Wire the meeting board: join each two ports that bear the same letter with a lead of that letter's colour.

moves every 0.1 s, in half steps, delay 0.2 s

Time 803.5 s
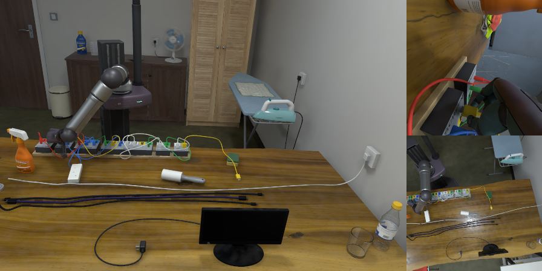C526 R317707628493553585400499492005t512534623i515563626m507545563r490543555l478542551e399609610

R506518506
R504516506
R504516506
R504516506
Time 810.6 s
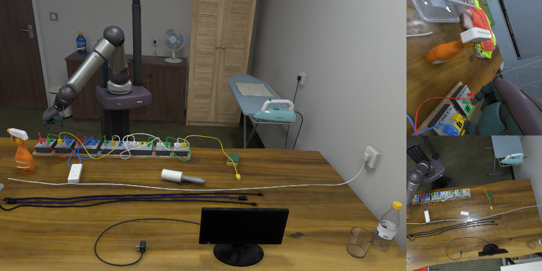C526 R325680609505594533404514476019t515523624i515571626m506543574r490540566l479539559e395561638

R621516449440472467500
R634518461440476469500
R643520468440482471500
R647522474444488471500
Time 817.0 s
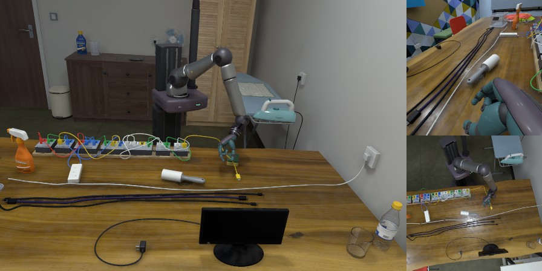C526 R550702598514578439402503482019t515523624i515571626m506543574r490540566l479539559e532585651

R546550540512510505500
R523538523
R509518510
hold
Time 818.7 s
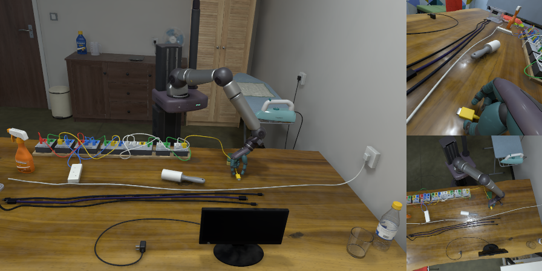C526 R561721594505595468401500484019t515523624i515571626m506543574r490540566l479539559e532607638

hold
hold
hold
Rt500505500i500494500
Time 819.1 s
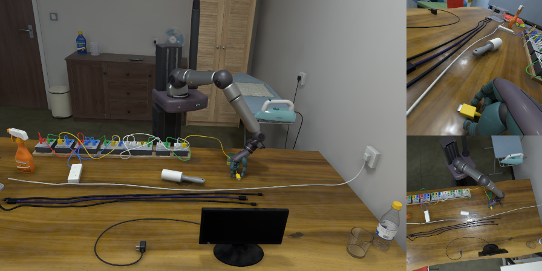C526 R562723594505595469401500484019t515523624i515571626m506543574r490540566l479539559e532608638

hold
Rt500505500i500493499
Rt500504500i500493499
Rt500504500i500494500
Rt500504500i500498500
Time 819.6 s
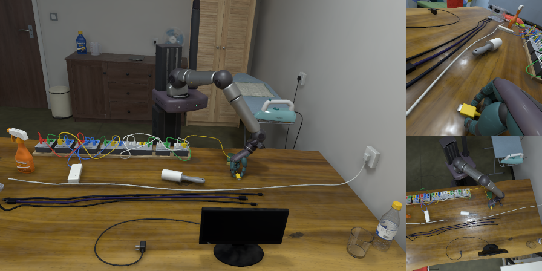C526 R562723594505595469401500484010t515528624i515564625m506543574r490540566l479539559e532608638

Rt501506498i501495498m500500499
Rt501512496i502488495m500500497r500500497l500501498
Rt502518494i503483493l501500497
Rm500500497r500500497l501500497
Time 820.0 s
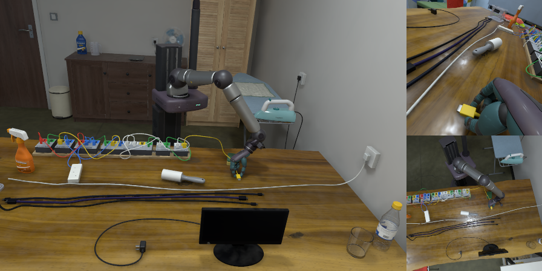C526 R562723594505595469401500484008t515530624i516562625m506543574r490540566l479539559e532608638

Ri503484494m500500497r500500497l501500498
Rm500500497r500500497l500500498
Rm500500497r500500497l500500498
hold
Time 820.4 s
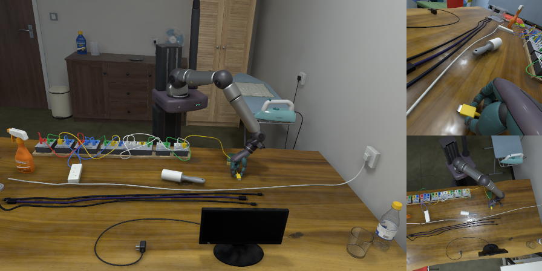C526 R562723594505595469401500484007t515530624i517561625m506544570r490540561l479539555e532608638

Rm500500497r500501497l500501498
hold
R496492500t503527490i503476490m500500497l500501498
R496480500498500498500t504534485i505469485m500500497r499501498
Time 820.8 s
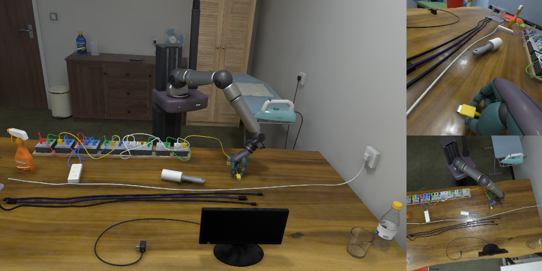C526 R562723594505595469401500484007t515530624i517561625m506544566r490541558l479540553e532608638

R492454502496504494500i504468484m500501498l500501499
R484424505493508488500t507533485i503467483m500501498l500501499e479424511
R472392505489512483500m500501499r500501499l500501499
R460366508483518475500r500502499
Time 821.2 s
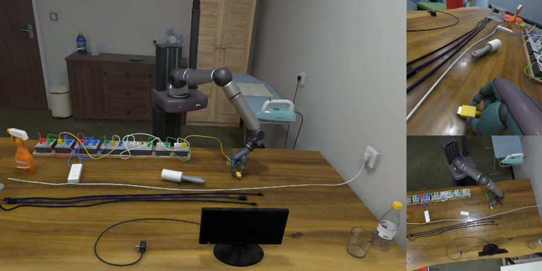C526 R560714594508594466401504486006t513532624i516561625m507545563r490542557l478541551e530601639

R452352509478522469500
R445348511476526463500
R433356512474530457500
R417370514473534451500
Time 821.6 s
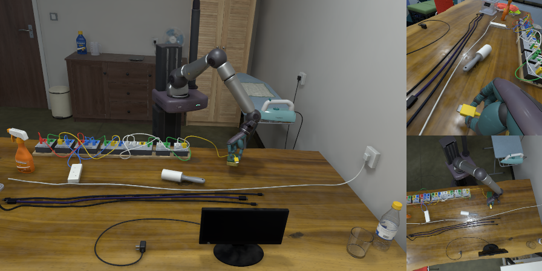C526 R553688595520585452403522498006t515531624i516561625m507545563r490543556l478542551e518576644

R397390518473538447500
R381410520475540445500
R367430521477542443500
R359446522479542441500
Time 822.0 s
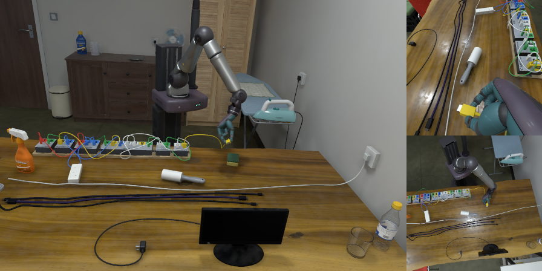C526 R538670597531570435414549511006t515531624i516561625m507545563r490543556l478542551e499555658

R353460522483542441500
R349470522487542441500
R349480522491544440500
R349488524497544438500
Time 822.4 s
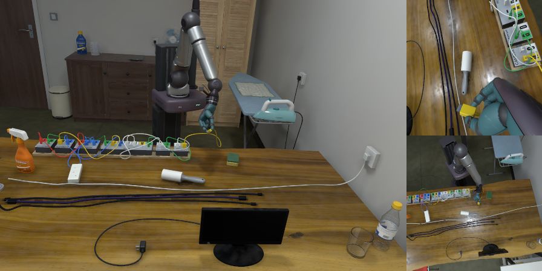C526 R509661600534547418446581524006t515531624i516561625m507545563r490543556l478542551e483543676

R363492521499540442500
R383494516499532452500
R398496511500528460500
R396500512504528460500
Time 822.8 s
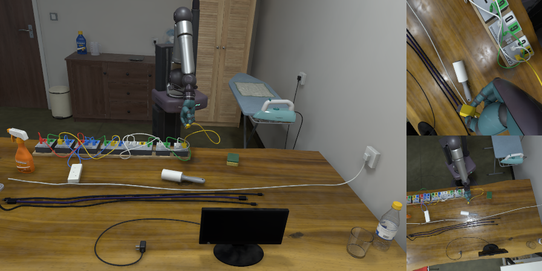C526 R488659603528536411478593531006t515531624i516561625m507545563r490543556l478542551e474541688

R387502516510532453500e476498497
R373504519511536447500
R365504519513538441500
R361504517513540439500
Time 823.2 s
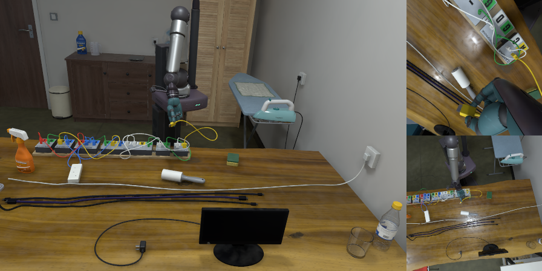C526 R465659606518533407516592536006t515531624i516561625m507545563r490543556l478542551e470540688

R361504517515540437500
R365504515517540437500
R369506515519540437500
R375508515521538437500
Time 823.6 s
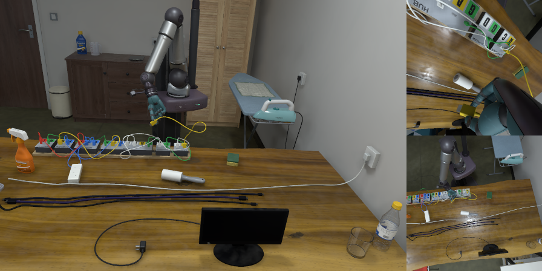C526 R443660608510536407552578535006t515531624i516561625m507545563r490543556l478542551e461543677

R385510514519536441500
R405512513515530449500
R432510510512522461500
R464506506507512478500
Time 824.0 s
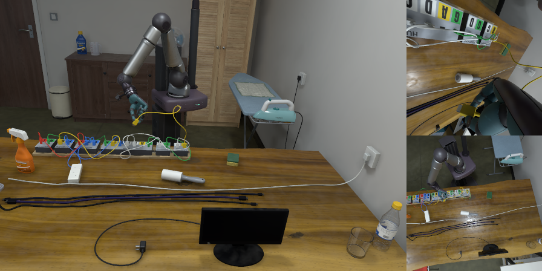C526 R422662611504544410583548528006t515531624i516561625m507545563r490543556l478542551e446551665

Rt504535484i507466483
hold
hold
hold
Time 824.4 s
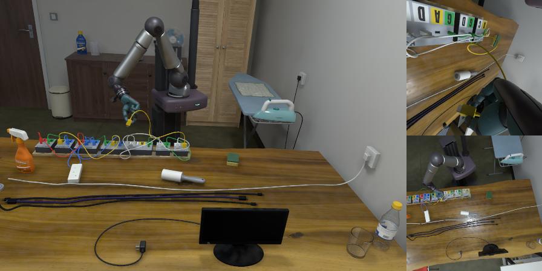C526 R418663611504547412589539524006t515532624i515561625m507545563r490543556l478542551e441553662

hold
Rt505536484i507465482
hold
R504500502
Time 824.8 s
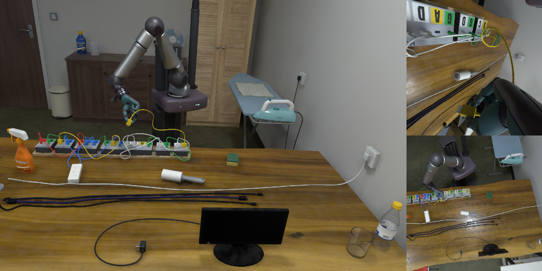C526 R418663611504547412589539524006t514532624i516561625m507545563r490543556l478542551e442553662

hold
hold
hold
hold
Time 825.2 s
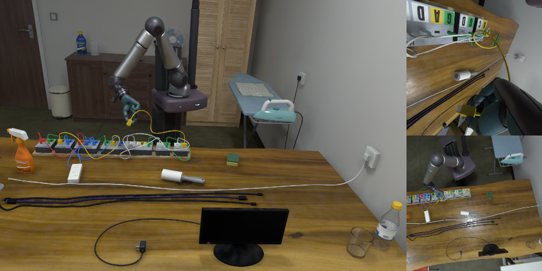C526 R418663611504547412589539524006t514532624i516561625m507545563r490543556l478542551e442553662

hold
hold
B498504500
B495516500
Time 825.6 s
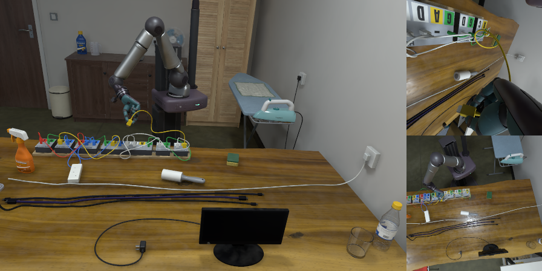C526 R418663611504547412589539524006t514532624i516561625m507545563r490543556l478542551e442553662

B491531500
B487545500
R504496506 B484552500
B483554500
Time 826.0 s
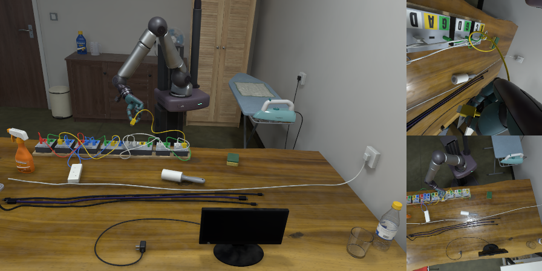C526 R426663620504547412589539525006t514532624i516561625m507545563r490543556l478542551e450553671

B485549499
B488539499
B492525500
hold
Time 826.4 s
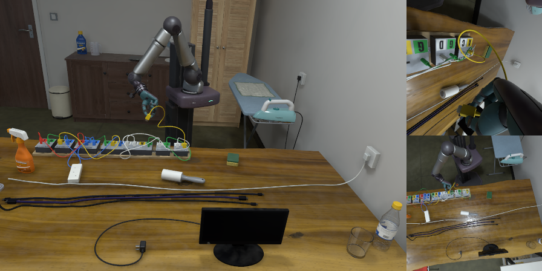C526 R441663636503546411589540524006t514532624i516561625m507545563r490543556l478542551e464553687

hold
hold
hold
hold
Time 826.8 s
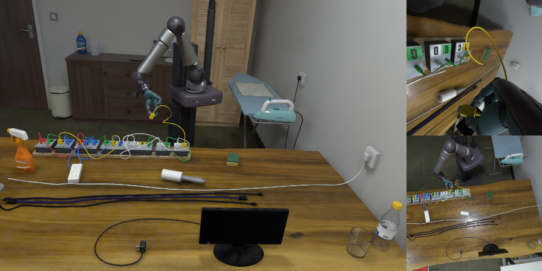C526 R442663637504547412589539524006t514532624i516561625m507545563r490543556l478542551e466553689

hold
hold
hold
R500502500
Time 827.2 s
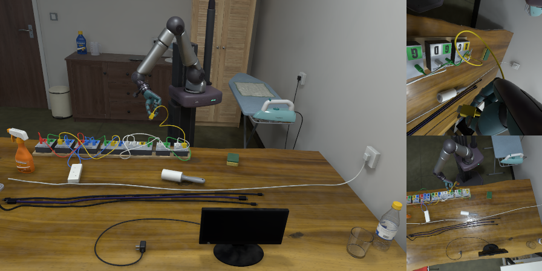C526 R442663638504547412589539524006t514532624i516561625m507545563r490543556l478542551e466553689

R500514502e500516500
R500532502e500534500
R500550502e498550498
R502562500e494556494
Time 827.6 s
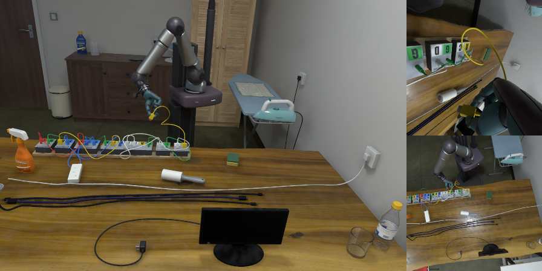C526 R442667638504547412589539524006t514532624i516561625m507545563r490543556l478542551e466556688

R502560500e494556496
R502554502e498554498
R500548502e502550502
R500540502e506546506
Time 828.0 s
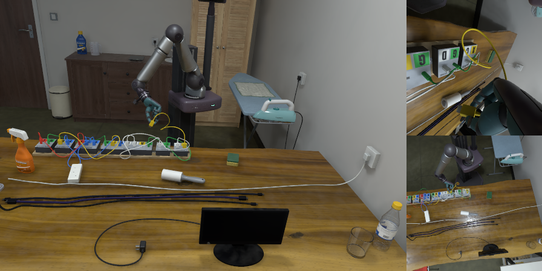C526 R442676638504547412589539524006t514532624i516561625m507545563r490543556l478542551e465566688

R500526500e508534508
hold
hold
R502500502
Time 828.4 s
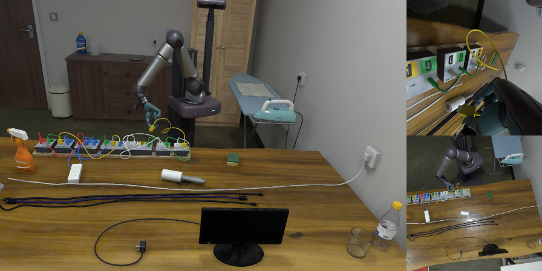C526 R442682638504547412589539524006t514532624i516561625m507545563r490543556l478542551e466572689

hold
hold
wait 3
R470514504507512480500
R440532507512522459500
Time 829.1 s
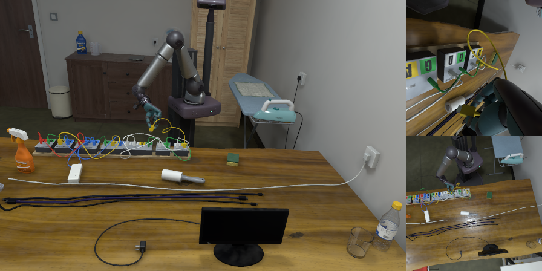C526 R442682638504547412589539524006t514532624i516561625m507545563r490543556l478542551e466572689

R420560508517528445500
R424580508515528445500
R448588507510520459500
R472580505505514476500
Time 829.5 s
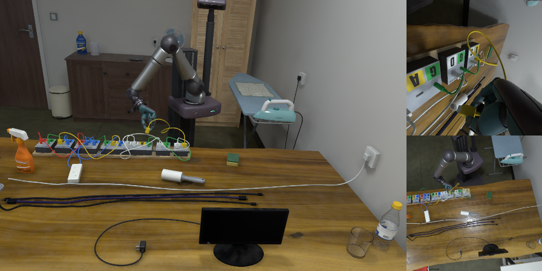C526 R433688639505552415598516515006t514532624i516561625m507545563r490543556l478542551e451585682

R490552505501506490500
hold
hold
R502500500
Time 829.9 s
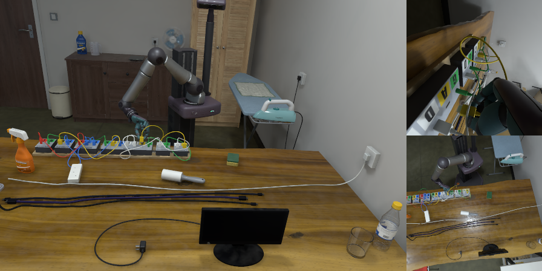C526 R427701640506554416600500508006t514532624i516561625m507545563r490543556l478542551e441595679

hold
hold
hold
hold
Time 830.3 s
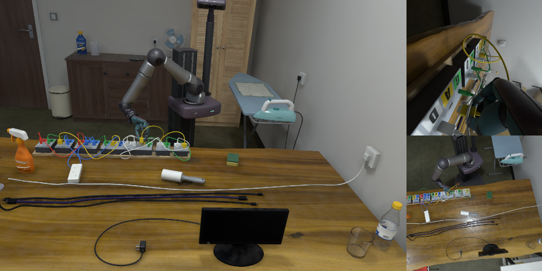C526 R427701639506554416600500508006t514532624i516561625m507545563r490543556l478542551e441595679

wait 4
R500506502504498494500
R498512502507496488500
R498518502507496488500
R498518500
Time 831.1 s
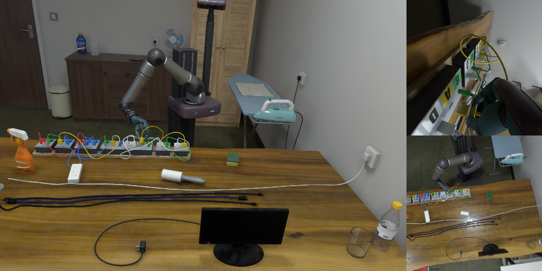C526 R427702640508555417600498508006t514532624i516561625m507545563r490543556l478542551e440597679

R500516500
R500512500
R502508502
R502506502
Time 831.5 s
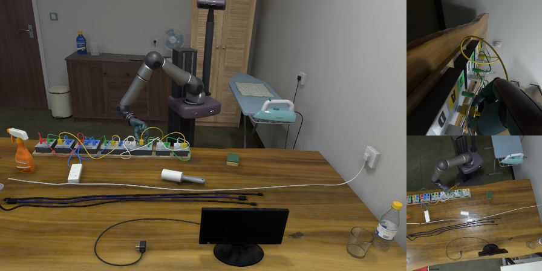C526 R427705639511557418599494509006t514532624i516561625m507545563r490543556l478542551e439600678

R502506502
R500506500
R500506500
R500506500502500500500
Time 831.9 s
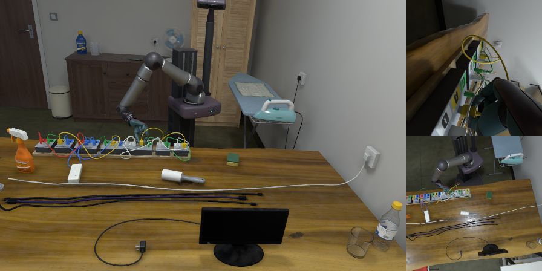C526 R427706640511557418599494510005t512533624i516561626m507545563r490543556l478542551e438601678

hold
hold
Rt508535484i507463481
hold
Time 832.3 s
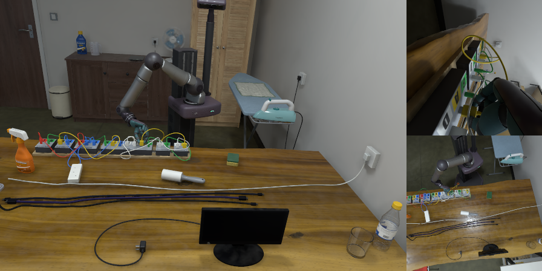C526 R427706640512557419599493510005t511533624i516562626m507545563r490543556l478542551e438601677

hold
hold
hold
hold
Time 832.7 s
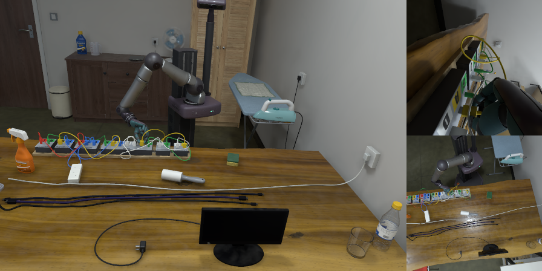C526 R427707640512557419599493510005t510534623i516562626m507545563r490543556l478542551e438601677

R496504500500508500500
R494504500500514500500
R492504500500514500500
R492506500500508502500
R496508500
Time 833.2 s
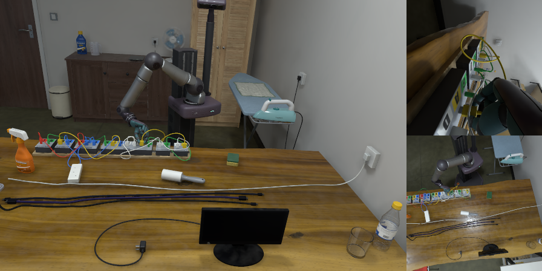C526 R427706640508557418600492505004t511534623i516563626m507545563r490543556l478542551e438600678

R500508502
R500510502
R496510500
hold
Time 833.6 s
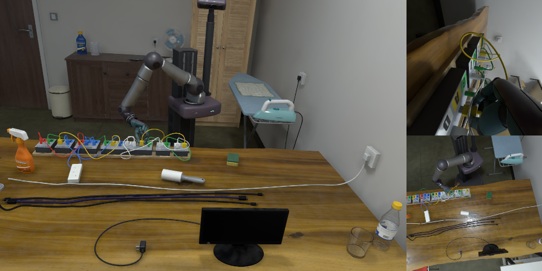C526 R427707640507557418600493503004t510535623i515563626m507545563r490543556l478542551e438600678

hold
Ri508460480
hold
R490508501
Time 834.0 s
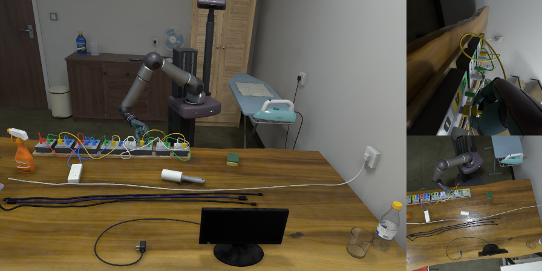C526 R427707640507556418600493503004t509535623i515564626m507545563r490543556l478542551e438600678

R488508501502504502500
R486508501
R486510501
R492510500
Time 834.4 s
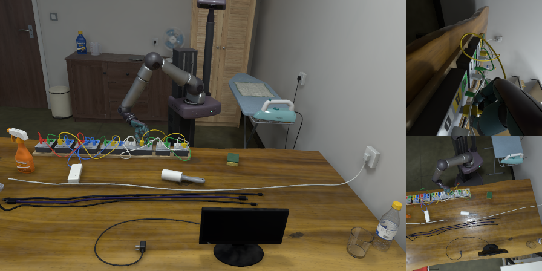C526 R426707640507557418600492503003t509537623i515565627m507545563r490543556l478542551e438601678

R498510500
R498510500
R494510500
hold
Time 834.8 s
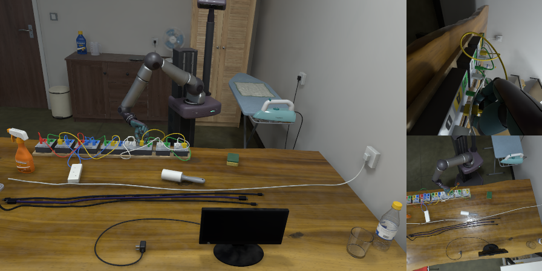C526 R426707640506557418600492502003t508538622i515566627m507545563r490543556l478542551e438601678

hold
hold
R488510501500498502500
R484510501500496502500
R482512501
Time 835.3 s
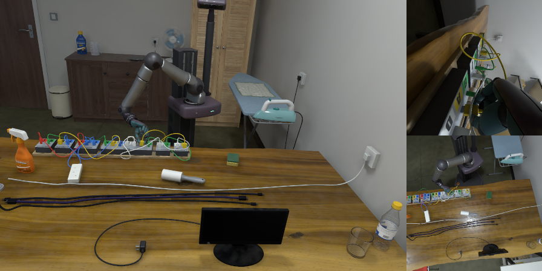C526 R426707640506557418600492502002t508538622i515566627m507545563r490543556l478542551e437601678

hold
R496510500
R502508500
R502508500
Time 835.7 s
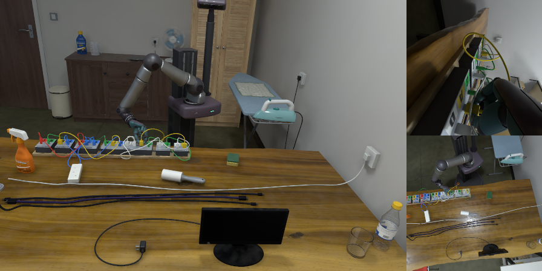C526 R425708640508556418600492505003t510539622i514568627m507545563r490543556l478542551e436602678

R498508500
hold
hold
R498504502i509456479
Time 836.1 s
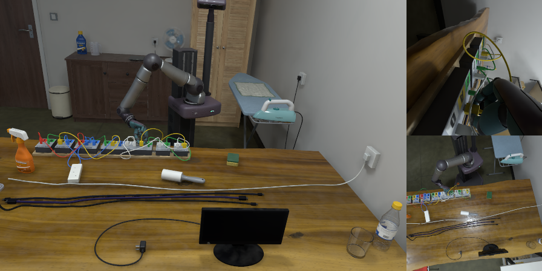C526 R425708640508556418600492505002t509539622i514567627m507545563r490543556l478542551e436602678

R500500502t508521491i506465486m500500502r500499502l500499501
Rt507502499i503485495m500500505r500499504l501498506
R500498500504500502500t505489502i500499498m500498508r500496507l501498505
R502492498516500505500t505488501i499502498m500499509r500498508
R504482496528498508500t504489501i499503499r500499505l500500502
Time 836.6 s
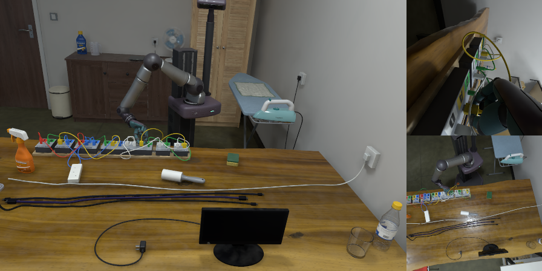C526 R425708640508557418600493504005t511535623i516566627m507544566r490542559l478540554e437602678

R506472494539496512500t503490501m500500502r500501503l500500502
R506470494541496512500t501491501m500500502r500500502
R506468492543496512500t499492501l500500502
R506470492541496512500t497493501
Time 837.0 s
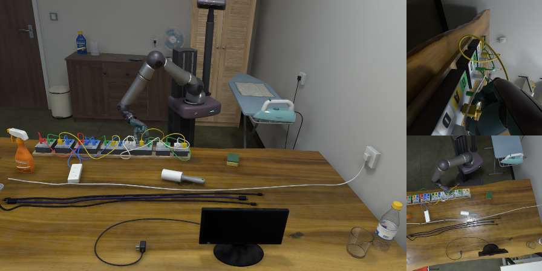C526 R426705640506572431600497505015t518526624i515569625m507543573r490540566l478539558e446595675

R504478494528496508500t497495501i500499500
Rt498500500l501500501
Rt499504499
Rt499505499
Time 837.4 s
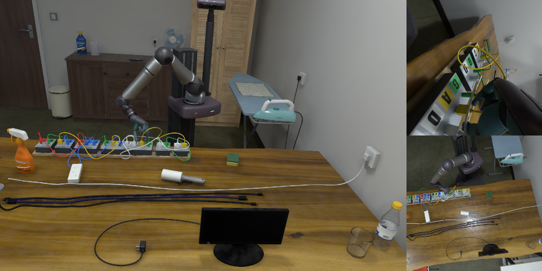C526 R427702639503584446600501507021t516520625i515569625m507543574r490540566l478539559e454590672

Rt500504500
hold
hold
R506498500t500505500i500496500
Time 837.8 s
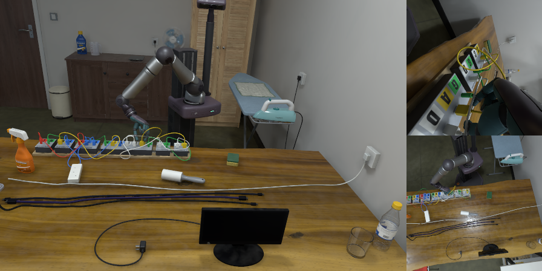C526 R427702639503584446600501507016t515524624i515568625m507543574r490540567l479539559e454590672

R510498495
R510498495t500505500i500496500
Rt500504500i500496500
Rt500504500i501496500
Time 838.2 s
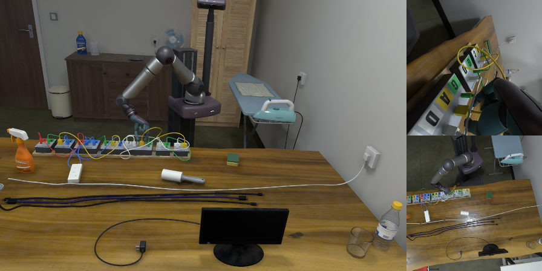C526 R428702638503584446600501507010t515529624i515565625m507543574r490540567l479539559e455590671

Rt500504500i501496500
Rt500504500i501496500
Rt500504500i500496500
Rt500505500i500496500
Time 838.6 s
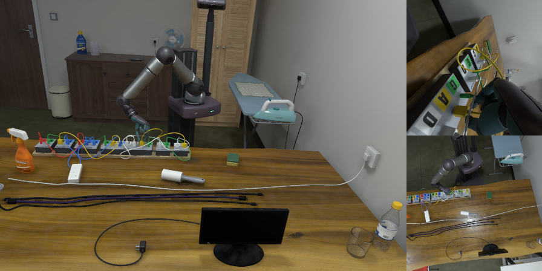C526 R428702638503584446600501507003t515533624i516561625m507543575r490540567l479539559e455590671

Rt500505500i500496500
Rt500505500i501495500
Rt500500499
R498502504t500509497i501492497m500500499r500500499l500500499
